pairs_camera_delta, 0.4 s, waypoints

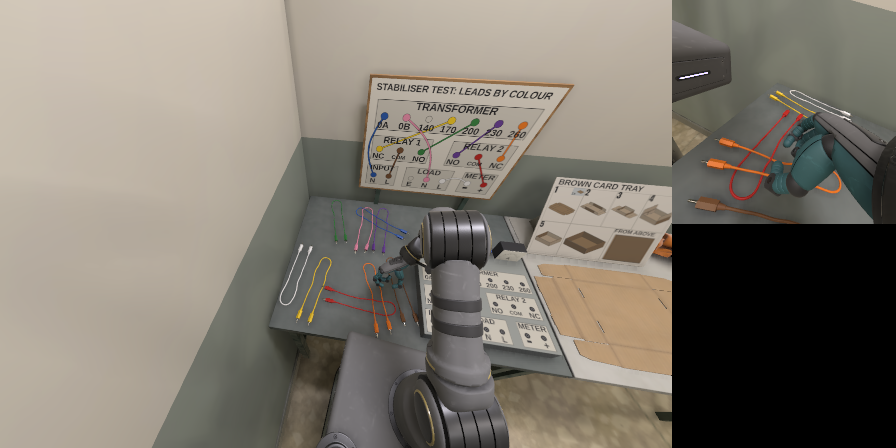R 164 204 714, -3 93 37, -99 -9 13, 13, tips 14 21 90, 14 57 91, 5 36 62. Base. Camera 763, 0 -64 -77

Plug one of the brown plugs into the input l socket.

position x=+57 y=+46 z=+15 rotation rx=-7.8 ry=-13.5 rz=-12.0 grip=-1 thumb thumb_x=+0 thumb_y=+0 thumb_z=+0 index index_x=+0 index_y=-1 index_z=+0 middle middle_x=+0 middle_y=+0 middle_z=+0 | base forward=+0 left=+0 turn_left=+0.0
